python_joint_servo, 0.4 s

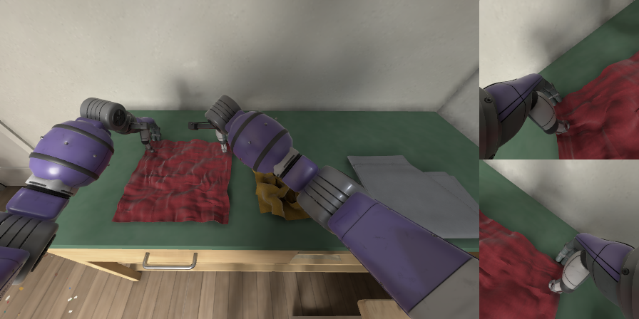R joints 79 -1 -53 67 13 -77 49, 630 53 160, 0 0 -100, 100 0 0, 44, tips 15 17 124, 21 76 125, 4 76 125, -13 77 122. L joints 64 36 -24 79 36 -69 13, 631 306 159, 0 0 -100, -100 1 0, 44, tips 15 -17 124, 21 -77 125, 4 -77 125, -13 -77 122. Torso joints 433. Base. Head 0 49. Camera 164 0 605, 66 0 -75, 0 -100 0
right.servo_j([1.373, -0.010, -0.923, 1.168, 0.220, -1.349, 0.859])
right.gripper.move(0.044)
right.move_thumb(0.015, 0.017, 0.124)
right.move_index(0.021, 0.076, 0.125)
right.move_middle(0.004, 0.076, 0.125)
right.move_ring(-0.013, 0.077, 0.122)
left.servo_j([1.116, 0.629, -0.424, 1.387, 0.629, -1.197, 0.230])
left.gripper.move(0.044)
left.move_thumb(0.015, -0.017, 0.124)
left.move_index(0.021, -0.077, 0.125)
left.move_middle(0.004, -0.077, 0.125)
left.move_ring(-0.013, -0.077, 0.122)
torso.move(0.433)
base.move(0.000, 0.000, 0.000)
head.move(0.001, 0.851)

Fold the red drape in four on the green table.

right.servo_j([1.362, -0.010, -0.927, 1.161, 0.212, -1.334, 0.863])
left.servo_j([1.108, 0.625, -0.426, 1.374, 0.626, -1.179, 0.225])
left.gripper.move(0.045)
